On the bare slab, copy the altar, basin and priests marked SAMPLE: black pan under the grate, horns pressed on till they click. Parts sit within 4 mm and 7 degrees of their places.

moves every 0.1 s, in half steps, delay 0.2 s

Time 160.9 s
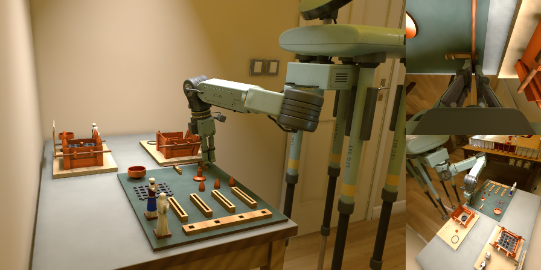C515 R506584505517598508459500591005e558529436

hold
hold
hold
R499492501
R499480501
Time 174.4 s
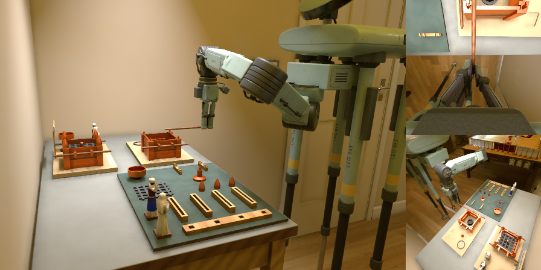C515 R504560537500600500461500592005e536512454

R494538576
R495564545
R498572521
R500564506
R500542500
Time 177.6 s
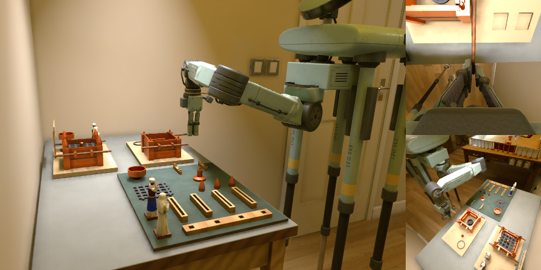C515 R490573556501600501462500592005e517518469

R482500492
R478500491
R475500491
R472500490
R472500490
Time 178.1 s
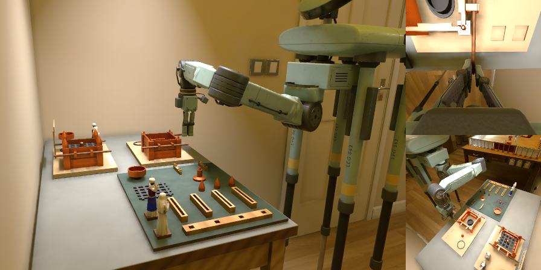C515 R485573553500600501462499592005e517519469

R472500488
R474500489
R479502492
R487502495
R494500497
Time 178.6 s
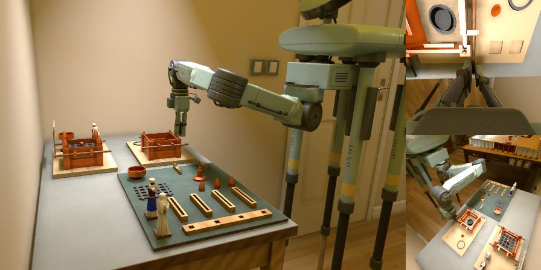C515 R478573550500600501461499592005e517520469

hold
R499500499
hold
R500500500
hold
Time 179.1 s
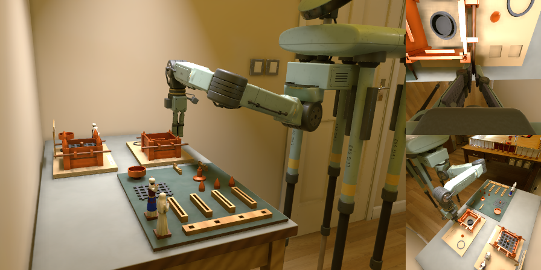C515 R476574550499600501462499592005e517521469

R501502501500500500510
R500502500500500500509
R500500500
hold
hold
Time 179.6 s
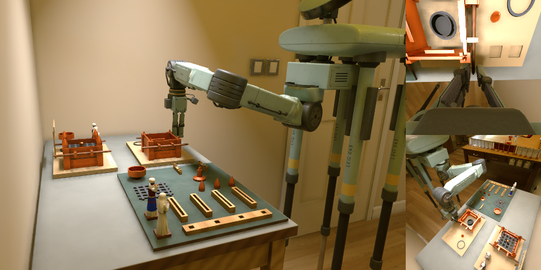C515 R476574550499600501462499592015e517521469

R504500502
R506500503
R508500503
R508500503
R506500503
hold
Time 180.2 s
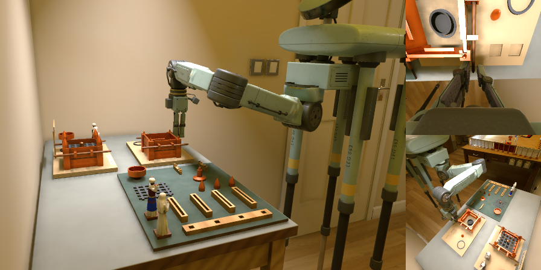C515 R477574550499600501462499592015e517520469

hold
R500500500501500499485
hold
hold
hold
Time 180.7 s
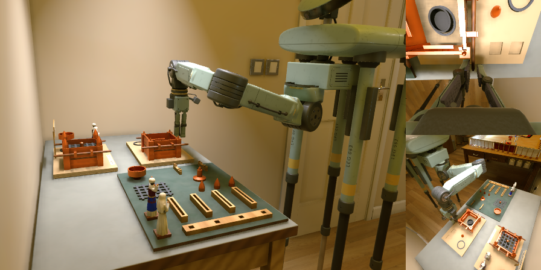C515 R478574551500600501461499592013e517521469

hold
hold
hold
hold
hold
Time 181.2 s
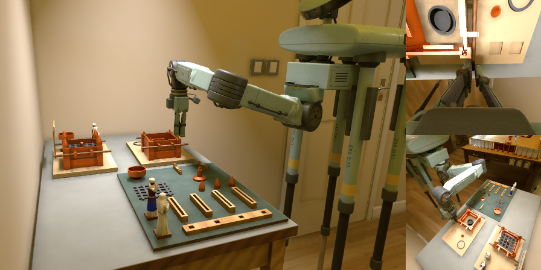C515 R478574551500600501461499592005e517521469

hold
R496500498
R493498495
R492500497
R492500497
hold
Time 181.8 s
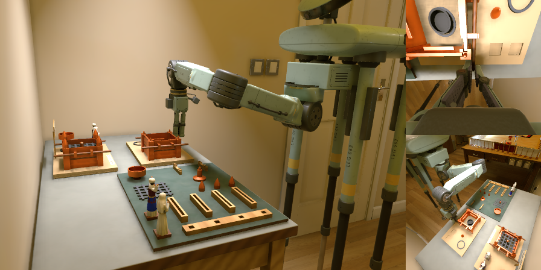C515 R477574550500600501462499592005e517521469

R499500499
hold
hold
R500500500500500500512
hold
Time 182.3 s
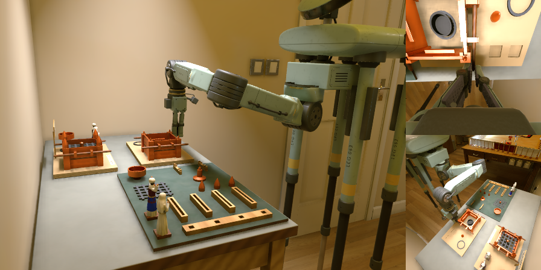C515 R476574550500600501461499592005e517521469

hold
hold
hold
hold
R500498500
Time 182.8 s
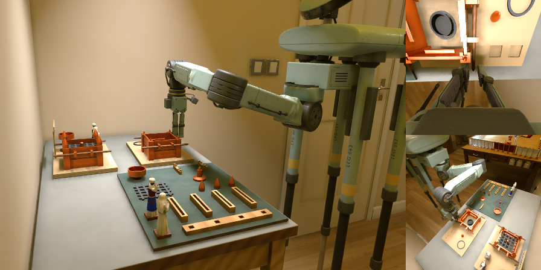C515 R476574550500600501461499592018e517521469

R501492501
R506486503
R506486503
R504482502
R503472500
R501458486
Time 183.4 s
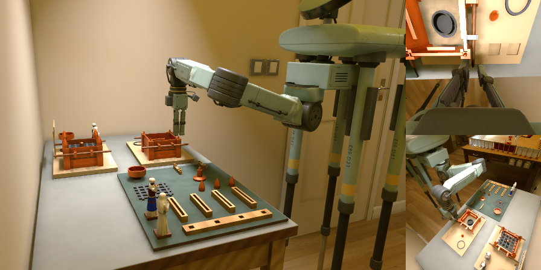C515 R477571550500600501461499592018e517520469

R496448460
R491458429499500499508
R488484399
R488508381
R488520372
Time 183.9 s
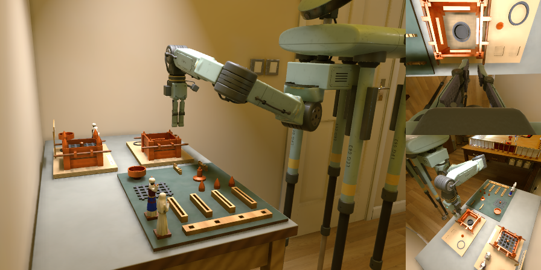C515 R476560539500600501461499592021e522516465

R488522378499500501500
R488524378
R488524375
R486524374e564494463
R486524379e559482473
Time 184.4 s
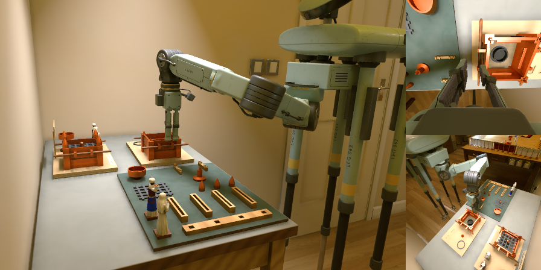C515 R473566505500600501461499592026e538523448

R488524378
R488524381
R485526375
R489526385
R491526399497498500500
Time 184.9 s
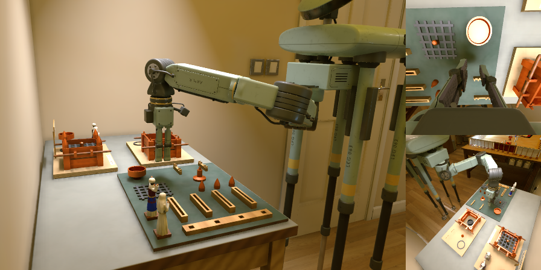C515 R470572471500600501461499592026e552525439

R490524419
R492522447
R495516472
hold
hold
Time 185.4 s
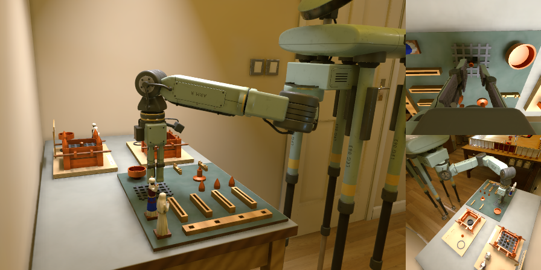C515 R468579450500600500461500592026e556530437

R500500500500500500500
R500500500
R499508501
R499520501
R500528500
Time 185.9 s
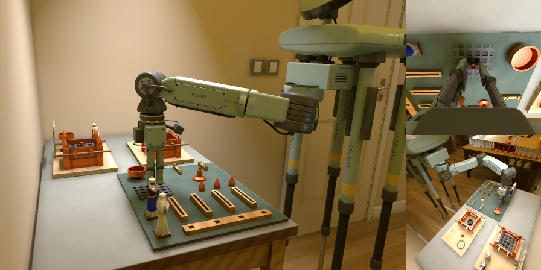C515 R468579449500600500461500592026e556530436

R500524500
R501516501
hold
hold
hold
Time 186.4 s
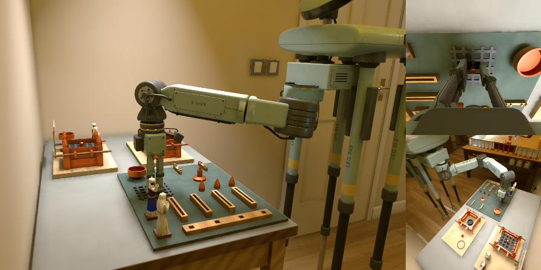C515 R468585449500600500461500592026e556533436

R499500499500500500474
hold
hold
hold
hold
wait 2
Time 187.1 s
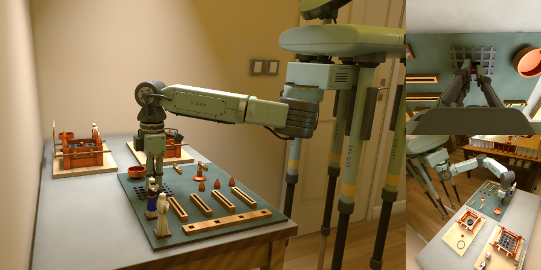C515 R468585449500600500461500592010e556533436

hold
hold
hold
R500486500
R500470506
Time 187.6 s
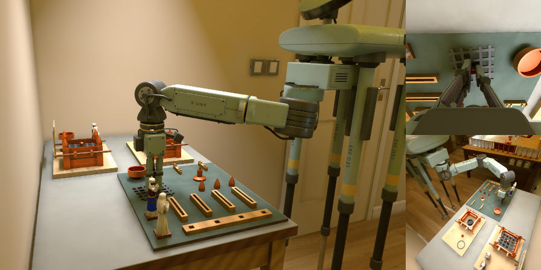C515 R468585449500600500461500592009e556533436

R499454523
R498446545
R496446575
R493452599
R494460614
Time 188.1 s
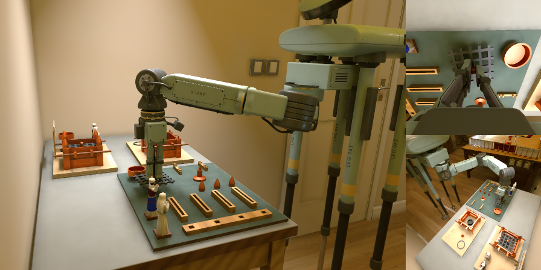C515 R467576454500600500461500592009e555529437

R494464617
R494470614
R493472616
R494472617
R494472617
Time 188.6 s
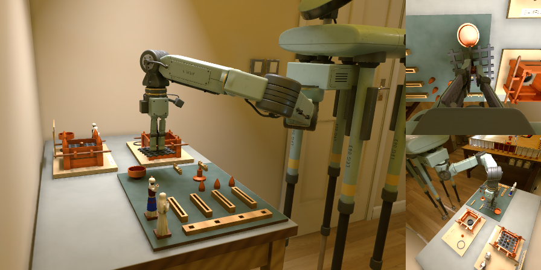C515 R465565483500600500461500592009e545521444

R494478614
R494486612
R495502597
R496514580
R497524549
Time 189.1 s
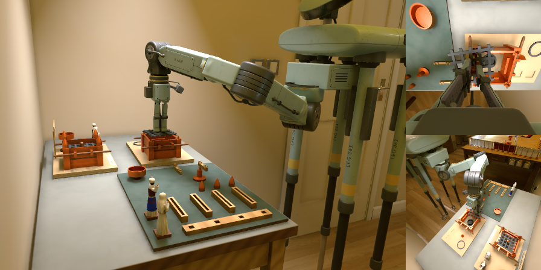C515 R464559515500600500461501592009e530515457

R499528525
R500520508
hold
hold
hold
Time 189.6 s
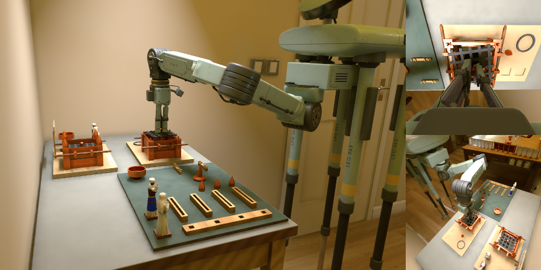C515 R463564527500600500461500592009e524517462

R501500499500504500500
R501500499500510500500
R500500500500512500500
R500502500500512500500
R500502500500514500500
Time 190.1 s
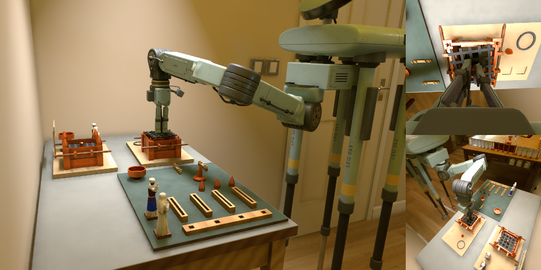C515 R463564527500600500465500594009e524517462

R500500500500512500500
R500500500500506500500
hold
hold
hold
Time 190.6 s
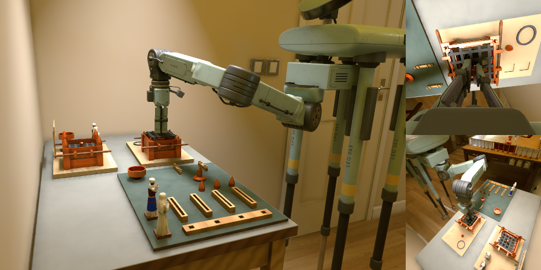C515 R463565527500600500474500596009e524518462

R500504500
R500508500
R500510500
R500512500
R500520500
R500526500
